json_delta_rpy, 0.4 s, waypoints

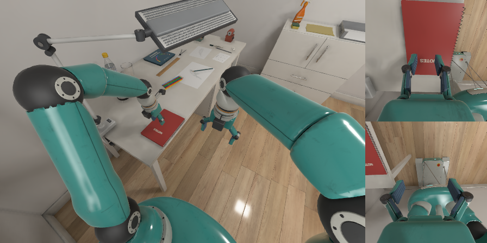R 430 85 201, 0 0 -100, 0 -100 0, 96. L 444 389 74, 19 0 -98, 0 -100 0, 42. Camera 125 40 641, 52 33 -79, 53 -85 0

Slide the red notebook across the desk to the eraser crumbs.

{"right": {"position": {"x": 0.1, "y": 0.2, "z": -0.1}}, "left": {"position": {"x": 28.4, "y": -11.5, "z": -32.9}, "rotation": {"roll": 0.1, "pitch": -1.1, "yaw": 0.0}}}
